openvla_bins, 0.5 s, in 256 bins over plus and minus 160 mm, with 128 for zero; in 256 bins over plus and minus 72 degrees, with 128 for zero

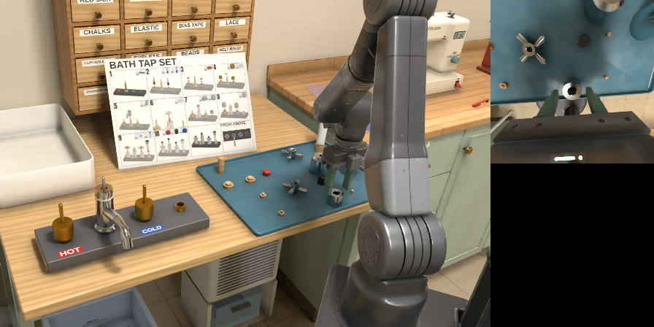R 241 61 1327, -9 86 51, 85 -19 49, 53. Camera 760, 9 -86 -51

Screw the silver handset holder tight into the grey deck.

126 141 136 128 128 128 122
